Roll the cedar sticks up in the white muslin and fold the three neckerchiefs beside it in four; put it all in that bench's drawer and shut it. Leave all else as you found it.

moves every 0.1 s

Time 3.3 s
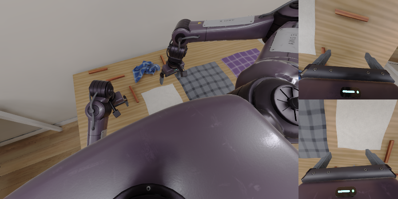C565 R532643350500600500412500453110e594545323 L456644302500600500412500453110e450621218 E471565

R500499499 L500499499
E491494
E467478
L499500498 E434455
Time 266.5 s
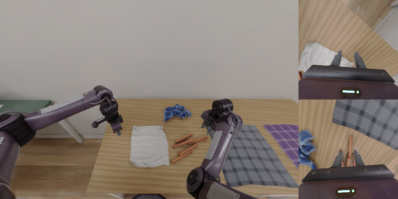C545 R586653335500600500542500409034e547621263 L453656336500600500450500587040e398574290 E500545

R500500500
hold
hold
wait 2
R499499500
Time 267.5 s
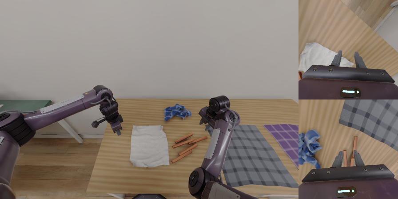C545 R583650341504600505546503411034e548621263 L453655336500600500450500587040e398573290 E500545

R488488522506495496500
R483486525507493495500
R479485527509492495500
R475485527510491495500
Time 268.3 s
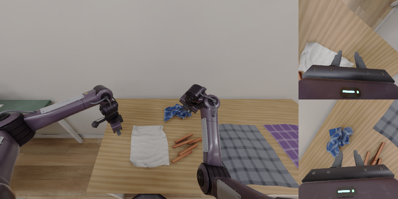C545 R559638365514593534571514431034e557619268 L453655336500600500450500587040e398573290 E500545

R453496515508485496500e512494511
R451501509506484497500e514494509
R451508501505484497500e515493509
R452514494503484497500e516493510
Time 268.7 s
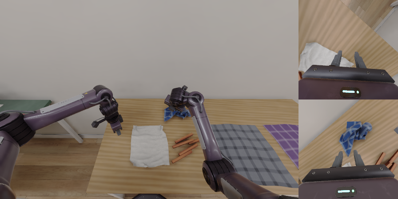C545 R537640368510589545586515451034e563617271 L453655336500600500450500587040e398573290 E500545

R456520488501484497500e516492510
R461521485500486497500e517490511
R470518485500490498500e518487514
R478513487501494499500e520483517
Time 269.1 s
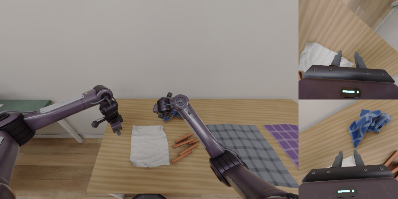C545 R521649363506588547594511468034e570613275 L453655336500600500450500587040e398573290 E500545

R487512487501497499500e520480518
R496515486500499499500e521479518
R505519485499501499500e521478517
R513520485497503499500e520476516
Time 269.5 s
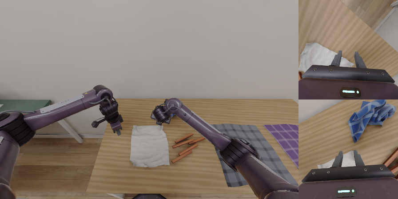C545 R520657357508588547594509468034e579604282 L453655336500600500450500587040e398573290 E500545

R517517486496505501500e519473515
R520514488494507504500e520469515
R523511490493510507500e520466514
R526507491491512508500e520466512
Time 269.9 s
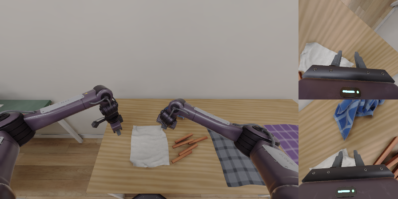C545 R529663352507592538589512455034e589591288 L453655336500600500450500587040e398573290 E500545

R529505490490514508500e519466509
R532503489490516507500e518467506
R533502487490516506500e515470504
R533501486490516505500e514473501
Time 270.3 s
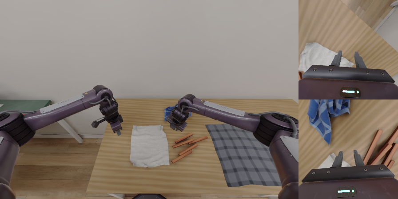C545 R543665347504598522574512434034e597576290 L453655336500600500450500587040e398573289 E500545

R532499486490516504500e511477500
R529497486491516504500e510478499
R526497486492515503500e508481499
R523497488493513502500e507484498
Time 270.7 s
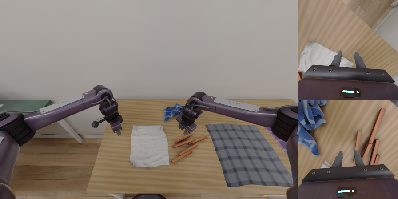C545 R556664341502600508555506417034e603566289 L453655336500600500450500587040e398573290 E500545

R520497489493511502500e505489498
R515496491495509502500e504489499
R511497492496507501500e502491500
R507498494497505501500e500495501
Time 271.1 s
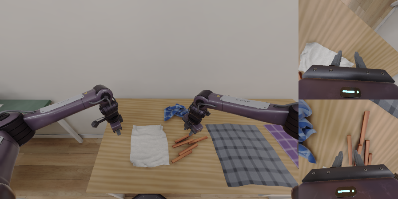C545 R562663338500600501544500410034e606561288 L453655336500600500450500587040e398573290 E500545

Re498499502
R501499499
hold
hold
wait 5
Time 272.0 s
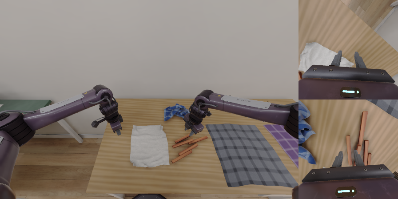C545 R563663337500600500543500410034e606560287 L453655336500600500450500587040e398573290 E500545

R499504499
R500509499500500500496
R500513499
R500516499500500500495
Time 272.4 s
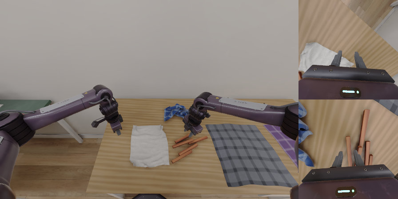C545 R563668337500600500543500410033e605562288 L453655336500600500450500587040e398573290 E500545

R500517499
R500516498501500500496
R500513499
R499510499500500500500
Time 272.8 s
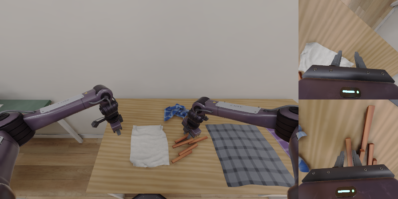C545 R563674337500600500543500410025e604566289 L453655336500600500450500587040e398573290 E500545

R499505499
hold
hold
R500499498500500500495
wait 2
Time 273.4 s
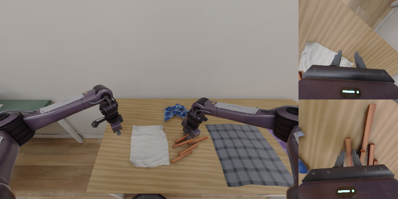C545 R562675337500600500543500410023e603566289 L453655336500600500450500587040e398573290 E500545

hold
R500499499500500500495
hold
R500499499500500500495
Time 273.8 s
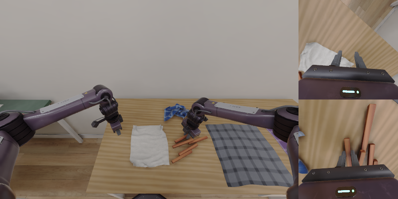C545 R563675337500600500543500410016e603566289 L453655336500600500450500587040e398573290 E500545

hold
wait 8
R500493499
R498485499
R491476499501502500500
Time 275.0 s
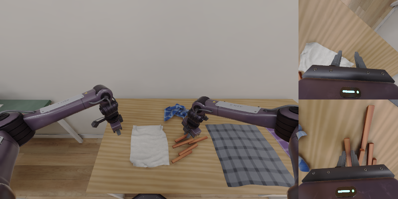C545 R562672337500600500543500410015e604565288 L453655336500600500450500587040e398573289 E500545

R480472498500505500500
R466482497500508500500
R453494497500510500500
R448499496499511499500e465508522
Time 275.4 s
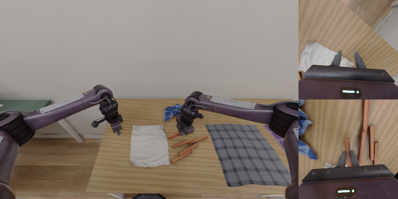C545 R548665337500600500532500405015e599565293 L453655336500600500450500587040e398573290 E500545

R448499497500511500500e463506521
R449499496500511500500
R449499496500511500500
R449499496501511500500
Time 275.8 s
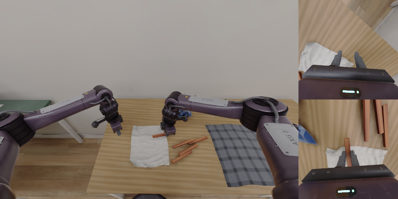C545 R525665336500600499515499401015e583568300 L453655336500600500450500587040e398573289 E500545

R451500496501511500500
R459506497500510500500
R469511498500507501500
R483515498500504501500
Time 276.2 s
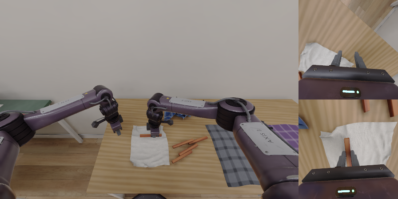C545 R508667335501600500502500400015e568573304 L453655336500600500450500587040e399573289 E500545

R496516499
R501515499
R501512498501500500510
R501506498501500500509
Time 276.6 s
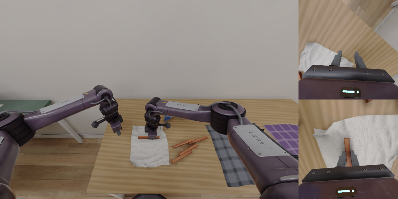C545 R505675335500600500499500400015e565577303 L453655336500600500450500587040e398573289 E500545

R501501499
hold
hold
hold
hold
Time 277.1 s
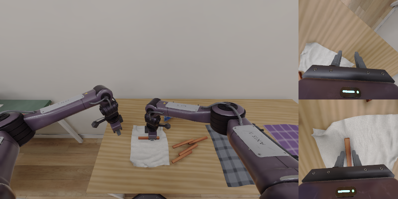C545 R505675335500600500499500400024e565577303 L453655336500600500450500587040e398573289 E500545

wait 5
R502500499
hold
hold
hold
R501492499
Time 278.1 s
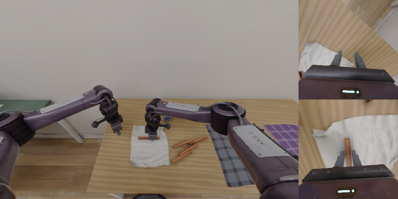C545 R506676335500600500499500400024e565577303 L453655336500600500450500587040e398573289 E500545

R502485498
R507476498500498500500e507485504
R516470496500497499500
R532479493500495498500
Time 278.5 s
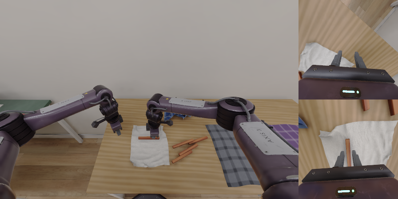C545 R509666334501600501502500400024e571571304 L453655336500600500450500587040e399573289 E500545

R546492491500492497500
R551498491500491497500
R551500490500491497503
R551500490500491497500
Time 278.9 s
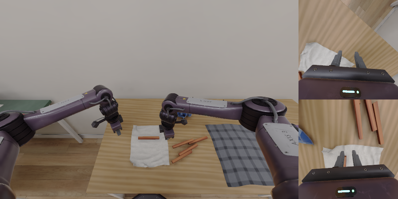C545 R527664331504600501513500401024e587568299 L453655336500600500450500587040e398573289 E500545

R550499490501492497500
R547499491501492497500e529491484
R542500492500492497500e525490485
R531500493500494497500
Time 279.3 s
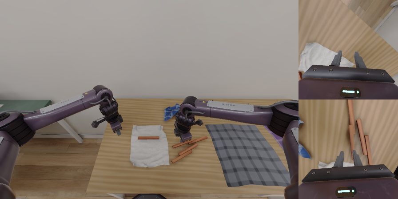C545 R550664327509600503527500404027e601564291 L453655336500600500450500587040e398573290 E500545

R519499496
R508499498500499499500
hold
R500499499
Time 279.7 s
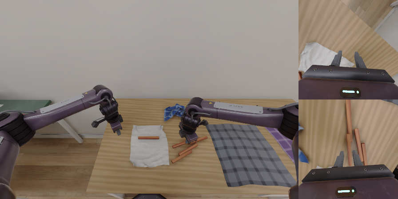C545 R555664326511599503530500405027e604563289 L453655336500600500450500587040e398573290 E500545

hold
R500500499
R499505499
R499510498
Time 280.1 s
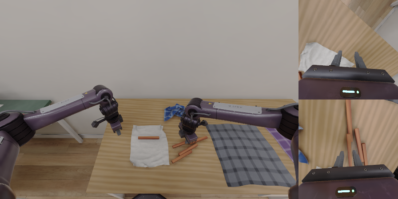C545 R555665326511599503530500405027e604563289 L453655336500600500450500587040e398573290 E500545

R499515498500501500500
R498518498
R498516498500501500500
R499512498
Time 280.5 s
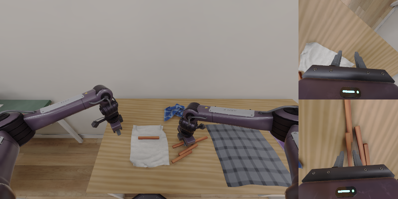C545 R554673325511599503529500404027e602567290 L453655336500600500450500587040e398573290 E500545

R499506498
hold
hold
R500499500500500500495
hold
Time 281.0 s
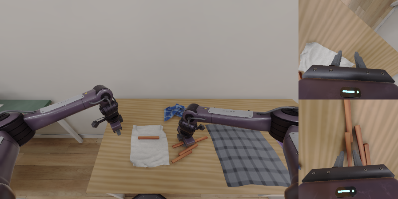C545 R554674325511599503529500404027e602568290 L453655336500600500450500587040e398573290 E500545

R500499499
R500499499501500500495 L500499499
hold
R500499498500500500495
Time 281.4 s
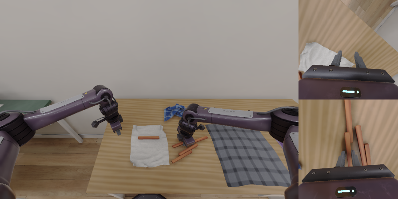C545 R554674325511599504529500404019e602568290 L453655336500600500450500587040e398573290 E500545

hold
R500500499500500500496
hold
R500500499500500500496
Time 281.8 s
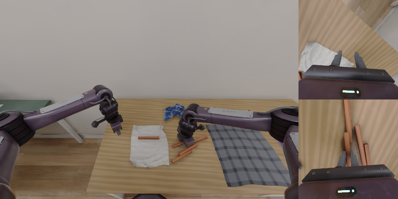C545 R554674325511599503529500404013e602568290 L453655336500600500450500587040e398573290 E500545

R500500499500500500505
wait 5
R500494499
R499487499
R494478500500501501500
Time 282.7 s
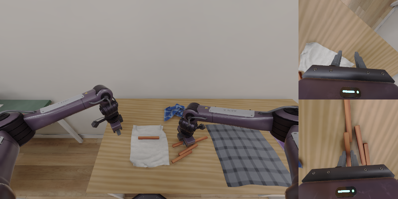C545 R554671325511599503529500404013e602567290 L453655336500600500450500587040e398573290 E500545

R487474500500502501500
R473481502500505501500e484495513
R459493503499507502500e471501520
R453499504499507503500e464497523
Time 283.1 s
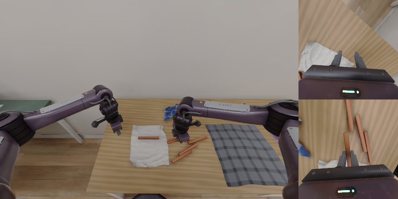C545 R543664327508600502522500402013e596565295 L453655336500600500450500587040e398573290 E500545

R452501503500507503500e464499520
R453500503500507503500e464505516
R453501503500507503500
R454501503500507503500
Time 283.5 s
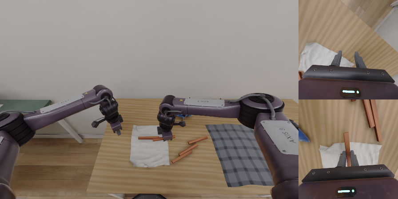C545 R522665329504600501511500401013e581566302 L453655336500600500450500587040e398573289 E500545

R455501503500507503500
R459503503500507503500
R465507502500506502500
R479512501
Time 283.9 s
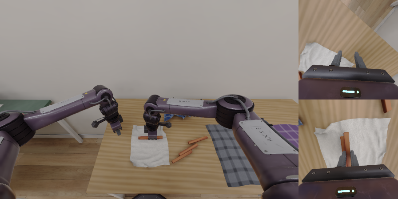C545 R503667330501600500501500400013e566570305 L453655336500600500450500587040e398573289 E500545

R493515500500501501500
R500513500
R501510499501500501511
R501505499
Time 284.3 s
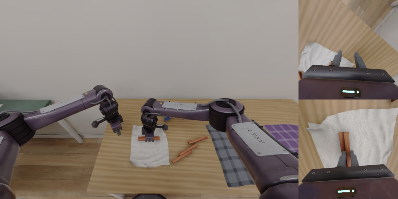C545 R501673331500600500500500400013e563574304 L453655336500600500450500587040e398573289 E500545

R501501499500500500500
hold
hold
hold
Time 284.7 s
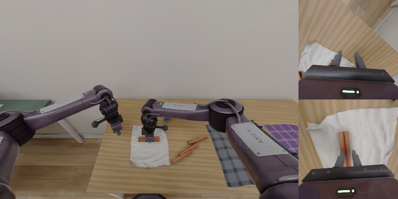C545 R501673331500600500500500400024e563574304 L453655336500600500450500587040e398573289 E500545

hold
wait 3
R501494498
R502487498
R508479494500498500500e511487502
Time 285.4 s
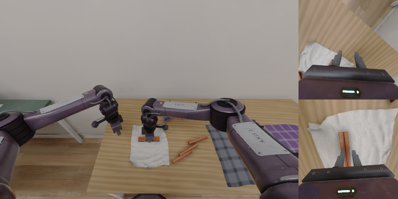C545 R501670331500600500500500400024e564573304 L453655336500600500450500587040e398573289 E500545

R517476488500495500500e521485501
R528485480500491500500e531489497
R536495474500489500503
R540499472500488500500
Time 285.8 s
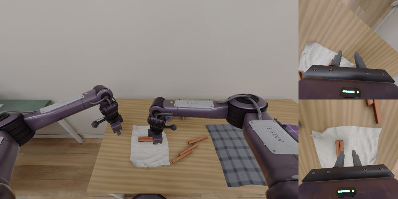C545 R512664323500600500512500401024e578568303 L453655336500600500450500587040e399573289 E500545

R540500471500487500500
R539500471499487500500
R538499472499488500500
R536500473500488500500
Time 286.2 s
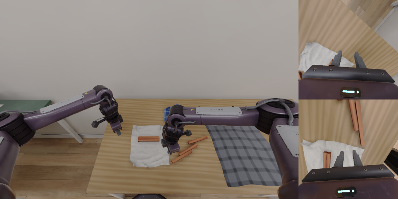C545 R529664310500600500531500405027e595566295 L453655336500600500450500587040e398573290 E500545

R532500476500489500500
R524500482500493500500e518492487
R514499490500496500500e509494493
R506499495e504500496
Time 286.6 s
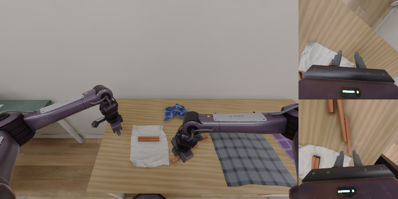C545 R539664303499600501542501409027e605563288 L453655336500600500450500587040e398573290 E500545

hold
R500500499
hold
hold
hold
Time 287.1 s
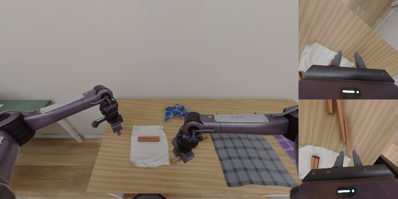C545 R540664302500600500543500410027e606564288 L453655336500600500450500587040e398573290 E500545

R500503499
R500508499
R500512499
R500515500
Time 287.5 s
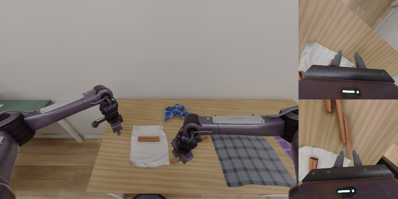C545 R540668303500600500543500410027e605565288 L453655336500600500450500587040e398573290 E500545

R501517499
R500516499
R500513499
R500509500
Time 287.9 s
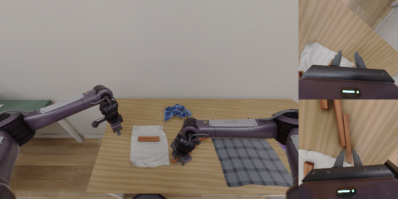C545 R540674303500600500543500409027e604569288 L453655336500600500450500587040e398573290 E500545

R500504499
hold
hold
R500500499500500500495
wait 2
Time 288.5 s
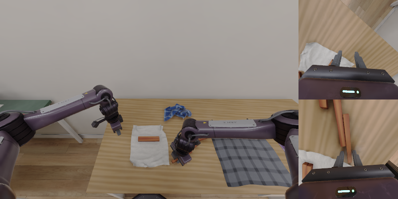C545 R540676303500600500543500410023e603570288 L453655336500600500450500587040e398573290 E500545

hold
R500499499500500500495
hold
R500499499500500500495
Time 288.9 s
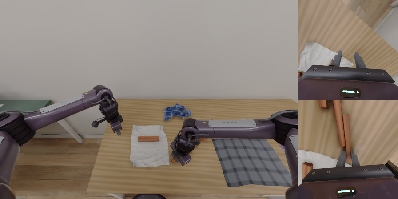C545 R540676303500600500543500410017e603570288 L453655336500600500450500587040e398573290 E500545

hold
R500499499500500500496
hold
R501499499500500500496
hold
R500500499
hold
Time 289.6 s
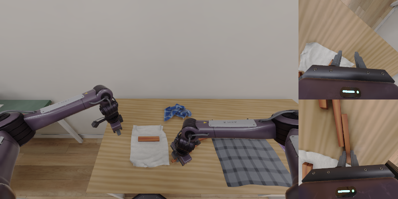C545 R540676302500600499543500410013e603570288 L453655336500600500450500587040e398573290 E500545

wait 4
R499499499
hold
hold
hold
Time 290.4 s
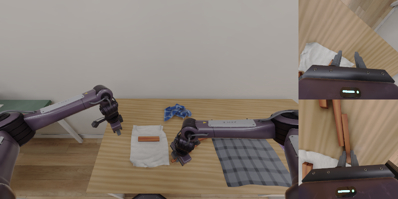C545 R540676302500600499543500410013e603570288 L453655336500600500450500587040e398573290 E500545

R500494499
R500487500
R495478502501501500500
R486473505500503500500e490487511
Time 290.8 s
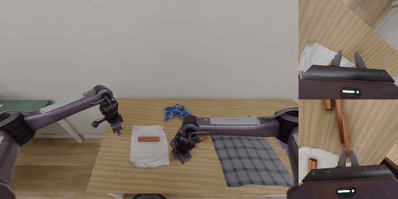C545 R538669303499600500541501409013e604567288 L453655336500600500450500587040e398573290 E500545

R473480512500507499500e476493520
R462492518500510499500
R457498520500511500500
R457499520500511500500
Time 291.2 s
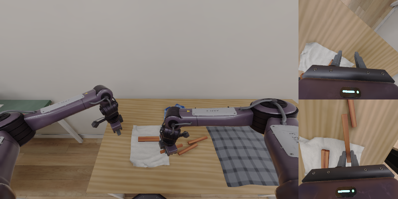C545 R524665311500600500529500404013e591567297 L453655336500600500450500587040e398573290 E500545

R457499519500511500500
R458499519501510500500
R457499519501511500500
R458499519500511500500e455503508
